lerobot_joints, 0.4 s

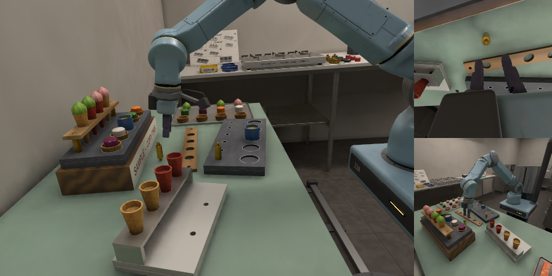R joints 23 46 33 84 -46 58 1, 675 -32 944, 15 1 -99, 4 -100 0, 30. Torso joints 507. Base. Camera 531 637 1186, 6 -93 -37, -100 -3 -8
{"j1.pos": 22.7, "j2.pos": 46.5, "j3.pos": 33.2, "j4.pos": 83.6, "j5.pos": -46.0, "j6.pos": 58.0, "j7.pos": 0.9, "grip.pos": 42, "t1.pos": 506.9, "forward.pos": 0.0, "left.pos": 0.0, "turn_left.pos": 0.0}

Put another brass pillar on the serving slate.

{"j1.pos": 22.5, "j2.pos": 48.4, "j3.pos": 34.3, "j4.pos": 81.3, "j5.pos": -48.0, "j6.pos": 59.3, "j7.pos": 1.3, "grip.pos": 42, "t1.pos": 506.7, "forward.pos": 0.0, "left.pos": -0.3, "turn_left.pos": 0.0}
